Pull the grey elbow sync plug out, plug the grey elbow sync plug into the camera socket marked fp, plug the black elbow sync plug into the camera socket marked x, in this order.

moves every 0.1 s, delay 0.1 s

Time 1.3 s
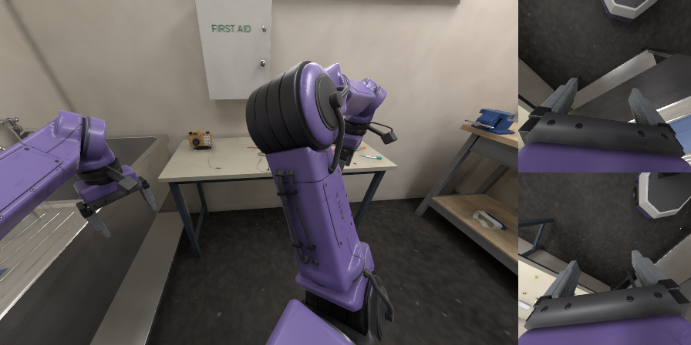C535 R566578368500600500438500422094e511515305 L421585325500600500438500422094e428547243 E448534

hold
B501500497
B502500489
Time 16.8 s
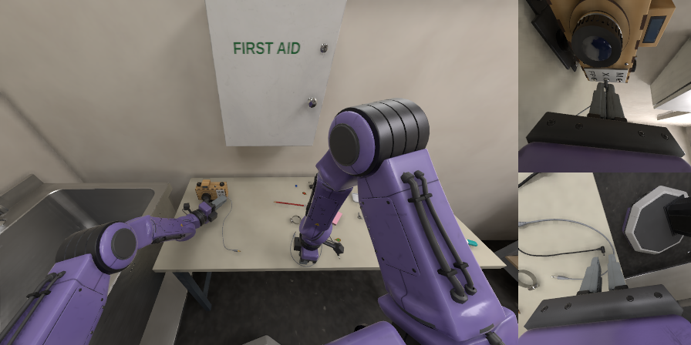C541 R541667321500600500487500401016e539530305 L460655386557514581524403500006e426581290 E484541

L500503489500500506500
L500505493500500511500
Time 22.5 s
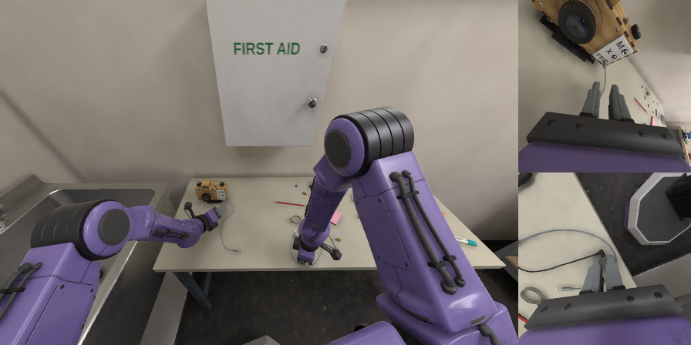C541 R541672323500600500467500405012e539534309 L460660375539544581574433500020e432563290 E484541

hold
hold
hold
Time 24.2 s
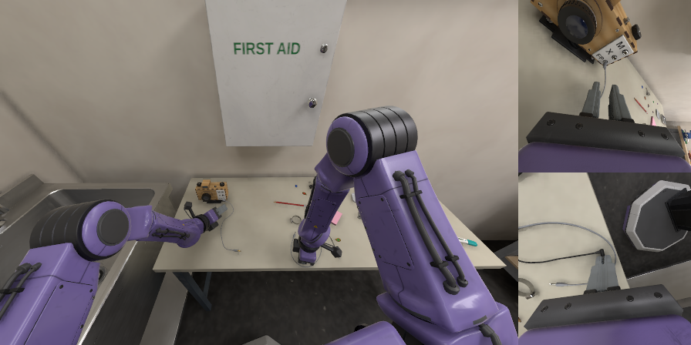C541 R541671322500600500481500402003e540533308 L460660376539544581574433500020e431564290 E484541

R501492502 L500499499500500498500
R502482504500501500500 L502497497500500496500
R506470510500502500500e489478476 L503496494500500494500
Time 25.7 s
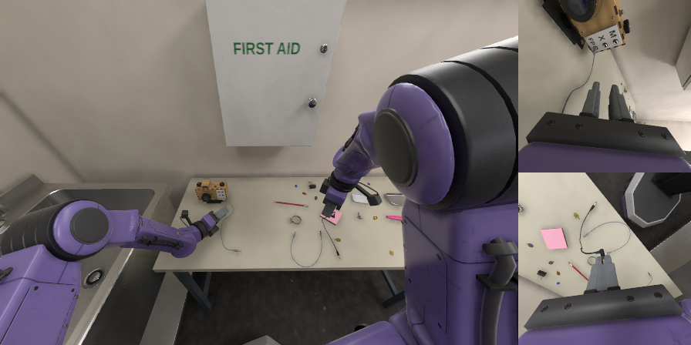C541 R556620338495600498445495417003e535513277 L464655368549531581554416500020e424563288 E484541

R503451501498515502500 L504494493500500492500
R503451500498514502500 L504494493500500492500
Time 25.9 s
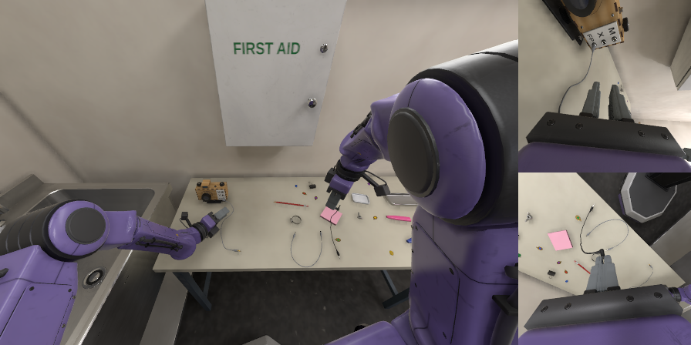C541 R558608339493600498435494424003e534511273 L465654366550529581549413500020e422563288 E484541

R501453501498514502500 L504495493500501492500
R494457503498514502500 L505495492500501492500
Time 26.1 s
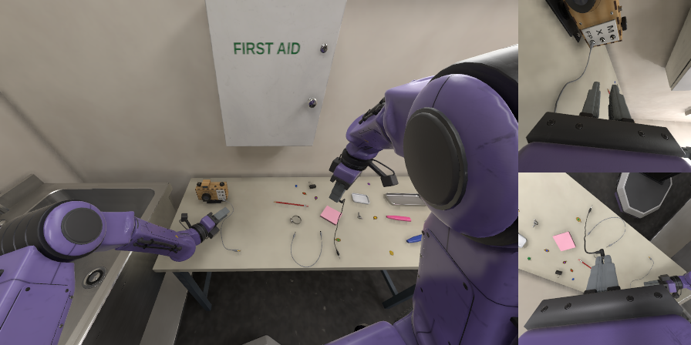C541 R558600339492600497429492430003e535510270 L465653365552526581544410501020e421563288 E484541

R485465505498514502500e494500493 L504494492500500492500
R468478510498512501500e492502497 L504495492500500492500
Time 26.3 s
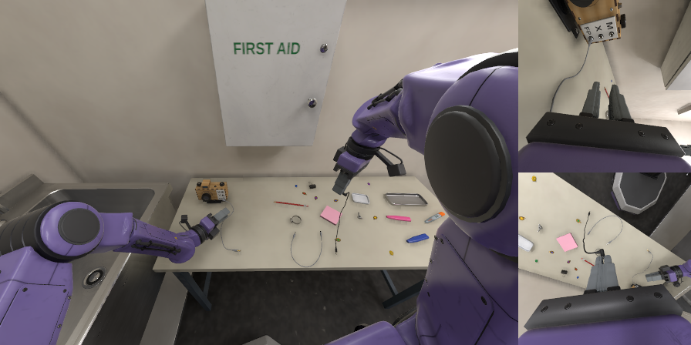C541 R558592340490599497423491437003e535510267 L466652364553524581540408500020e420563288 E484541

R452490515498511501500e493503501 L503495492500500492500
R440498518498511501500e501501504 L503495492501500492500
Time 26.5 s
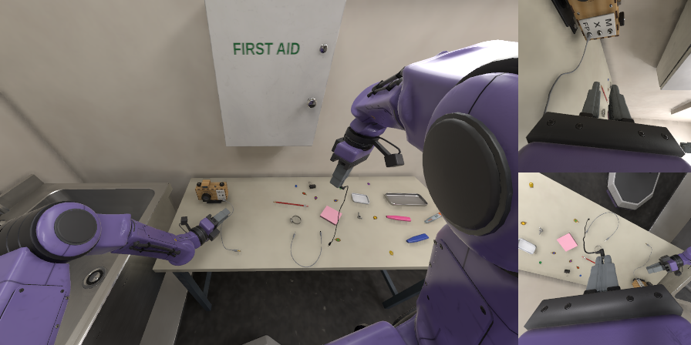C541 R554587341489599497418490443003e533510266 L467651363554521581535407501020e419563288 E484541

R436501519499511502500e508499508 L503495493501500492500
R435501519499511502500e512498512 L505495492500500492500
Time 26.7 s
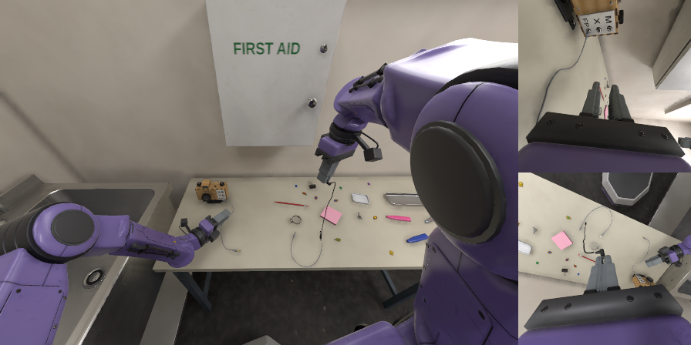C541 R544586344489599496415489449003e533510267 L467650361555518581531405500020e418563287 E484541

R435501519500510503500e513499517 L505494493500500492500
R435501519500510503500e510502522 L504495495500500493500
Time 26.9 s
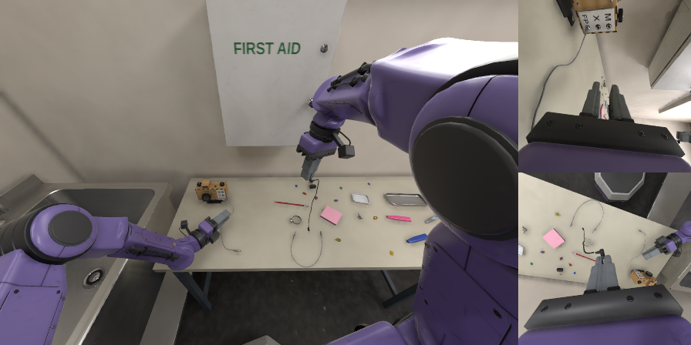C541 R532586347488599496412488455003e535510268 L468649360556515581526403500020e417564287 E484541

R436504520500511503500e505506525 L503496497500500495500
R441512520499511502500e499510529 L503498500500500497500
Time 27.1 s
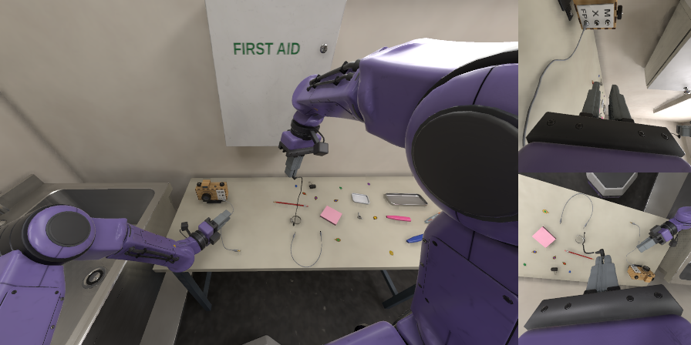C541 R521586351487599497409487460003e536510272 L469648359557513581522402500020e416565287 E484541

R448523520499511502500e497514532 L504499502
R458537520500510502500e491517532 L504500504
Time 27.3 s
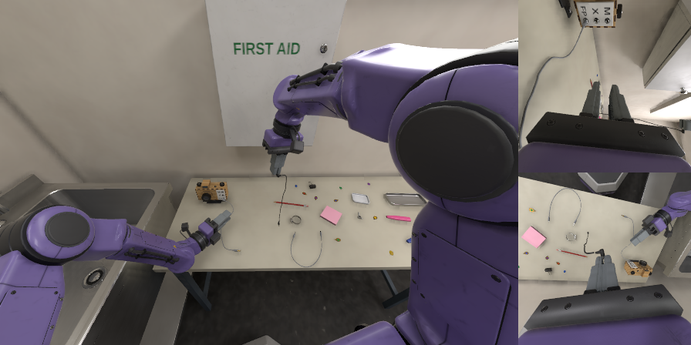C541 R510588354486599497407486467003e536512277 L469648358557512581519402500020e416565287 E484541

R466549520500510502500e490521533 L504500505
R471556520500510502500e489524534 L504500505
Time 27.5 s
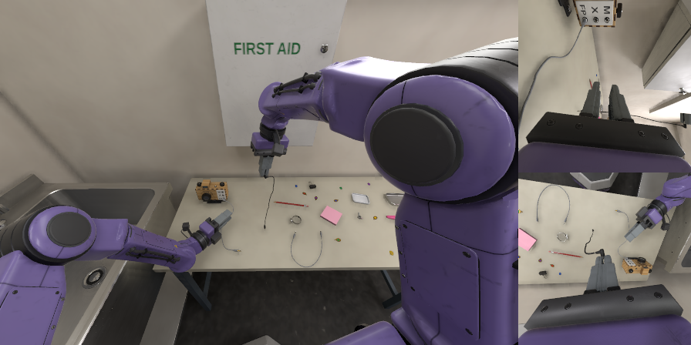C541 R502593358485599497405485473003e535515283 L470648359557511581519402500020e417565287 E484541

R473559520500510502500 L503500505
R473559520500509502500e487531534 L503500504
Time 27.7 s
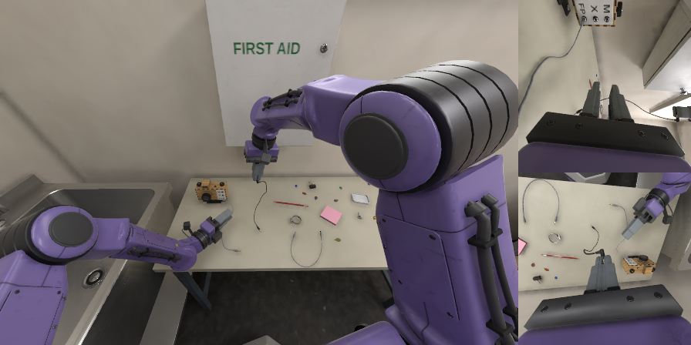C541 R497603361484599497403484479003e533519289 L471648360557511581519402500020e417565287 E484541

R473560519500509502500e487535533 L503500504
R472559519500509501500e485539531 L504500504
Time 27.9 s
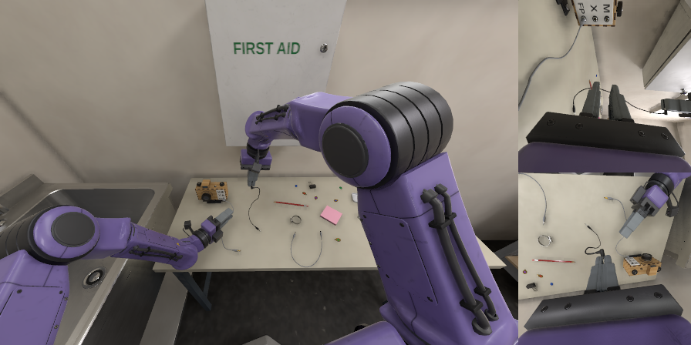C541 R492613365483599498403483485003e531524295 L471648361557511581519402500020e417566287 E484541

R470558518500509501500e485543530 L504500505
R466556516501507501500e484546527 L503500504
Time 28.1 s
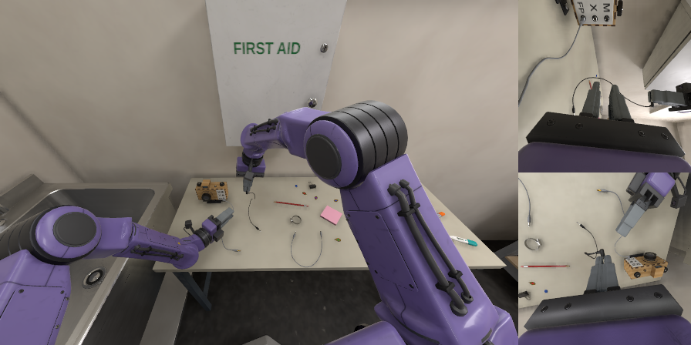C541 R487623368482598498402482491003e528531301 L472648361557511581519402500020e418566288 E484541

R463553514501505501500e486549525 L502500503
R464547512501504501500e487549520
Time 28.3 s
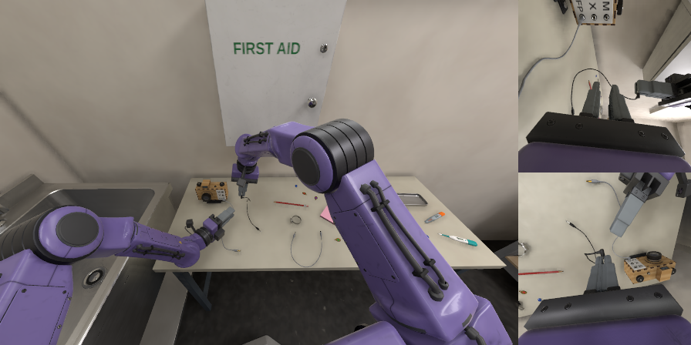C541 R481633371482598498402482496003e525539306 L473648362557511581519402500020e418566288 E484541

R470538509
R482524506
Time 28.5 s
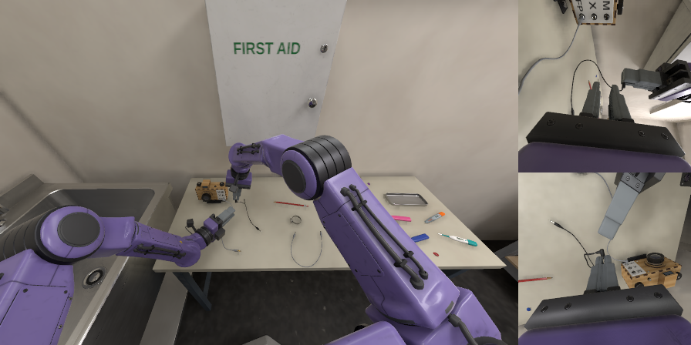C541 R475642373482598499402482498003e523548310 L473648363557511581519402500020e419566288 E484541

R492511502
hold
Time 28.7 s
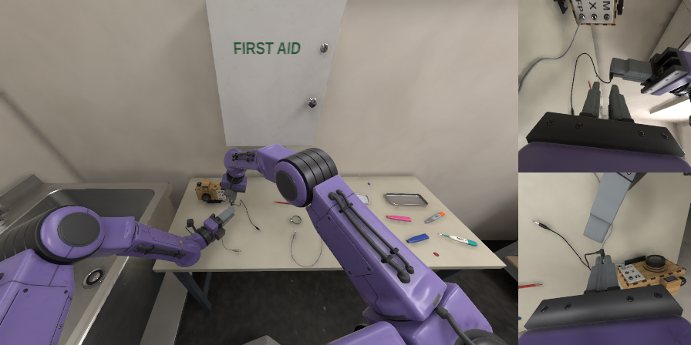C541 R471647374481598499402481499003e521555312 L473648363557511581519402500020e419566288 E484541

R500500500
hold
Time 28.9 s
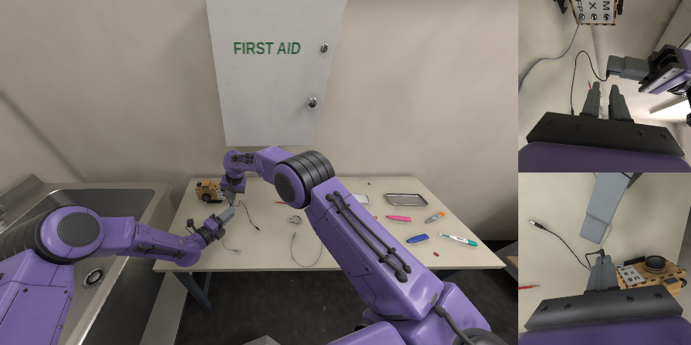C541 R470648375481598500402481499003e521555312 L473648363557511581519402500020e419566288 E484541

hold
hold
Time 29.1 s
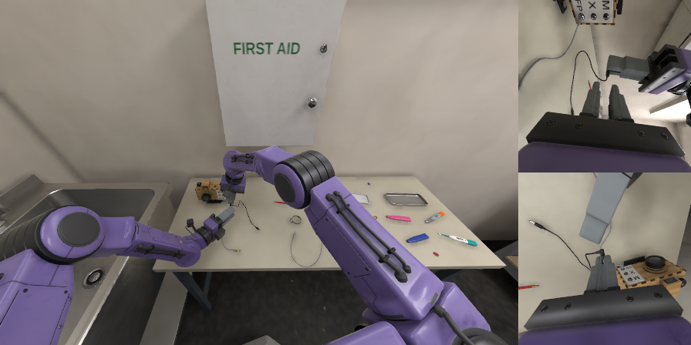C541 R470648375481598500402481499003e521555312 L473648363557511581519402500020e419566288 E484541

hold
hold
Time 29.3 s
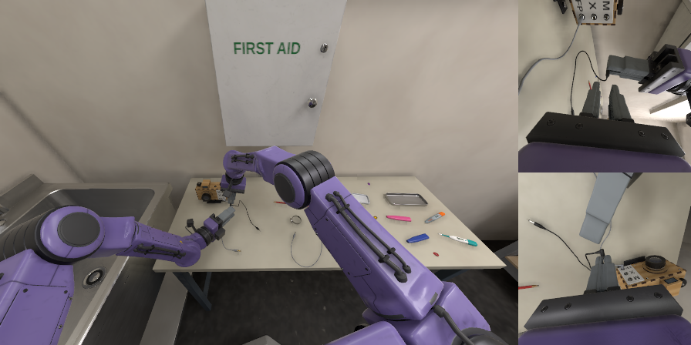C541 R470648375481598500402481499003e521555312 L473648363557511581519402500020e419566288 E484541

L500499503
L500499507
L500499510
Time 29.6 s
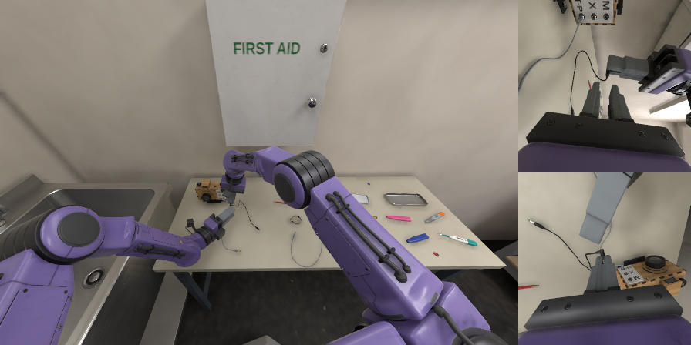C541 R470648375481598500402481499003e521556312 L473648363557511581519402500020e419566288 E484541

L500500512
L500500511
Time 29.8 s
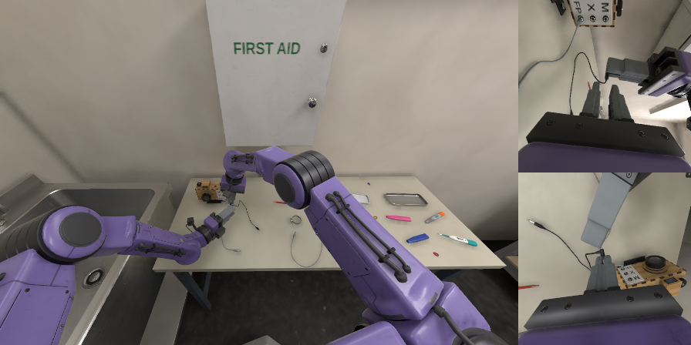C541 R470648375481598500402481499003e521556312 L473647365557511581519402500020e419567288 E484541

L500500509
hold
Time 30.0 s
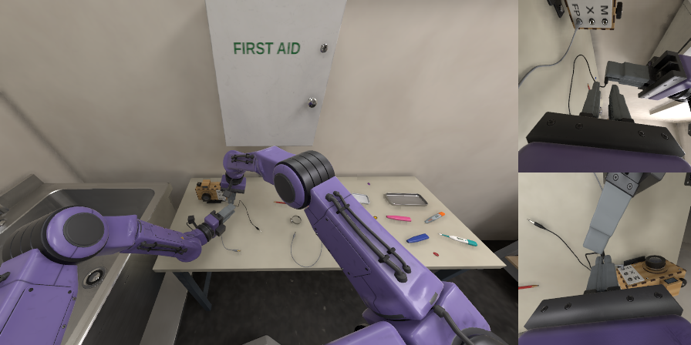C541 R470648375481598500402481499003e521556312 L473647366557511581519402500020e420567288 E484541

hold
L500500500
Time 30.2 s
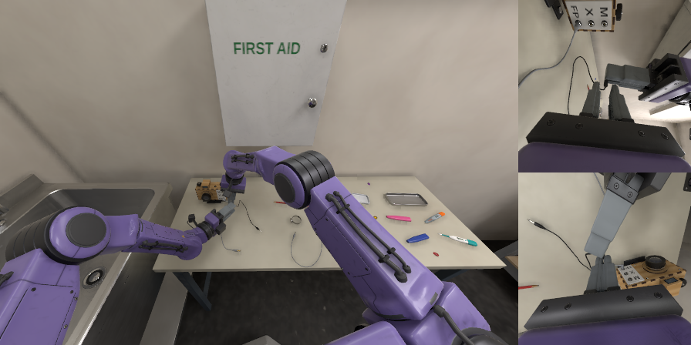C541 R470648375481598500402481499003e521556312 L473647368557511581519402500020e420568288 E484541

L500500500500500500480
hold
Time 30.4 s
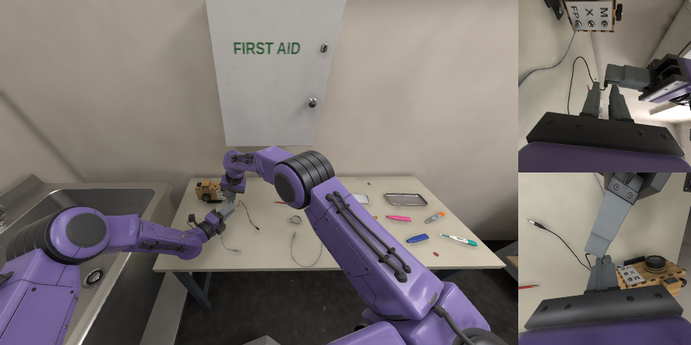C541 R470648375481598500402481499003e521556312 L473647368557511581519402500020e420568289 E484541

hold
hold
